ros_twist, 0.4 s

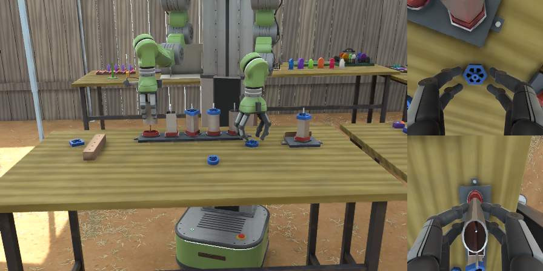R 470 -167 97, 0 0 -100, -94 -34 0, 17, tips 19 -16 146, 18 17 145, -18 17 146, -18 -17 145. L 444 223 35, 0 0 -100, -61 79 0, 47, tips 19 32 147, 18 -31 147, -18 -32 147, -18 32 147. Base. Camera 1782 469 478, -91 -29 -31, -30 95 -2

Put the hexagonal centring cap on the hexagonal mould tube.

right_twist: {linear: {x: 0.001, y: -0.001, z: -0.065}, angular: {x: -0.02, y: -0.01, z: 0.00}}
right_gripper: {position: 0.003}
right_thumb: {thumb_x: 0.000, thumb_y: 0.000, thumb_z: 0.000}
right_index: {index_x: 0.003, index_y: 0.000, index_z: 0.000}
right_middle: {middle_x: 0.002, middle_y: 0.000, middle_z: 0.000}
right_ring: {ring_x: 0.002, ring_y: 0.000, ring_z: 0.000}
left_twist: {linear: {x: 0.001, y: -0.001, z: -0.027}, angular: {x: 0.00, y: 0.00, z: 0.00}}
left_gripper: {position: 0.047}
left_thumb: {thumb_x: 0.000, thumb_y: 0.000, thumb_z: 0.000}
left_index: {index_x: 0.000, index_y: 0.000, index_z: 0.000}
left_middle: {middle_x: 0.000, middle_y: 0.000, middle_z: 0.000}
left_ring: {ring_x: 0.000, ring_y: 0.000, ring_z: 0.000}
cmd_vel: {linear: {x: 0.000, y: 0.000}, angular: {z: 0.000}}
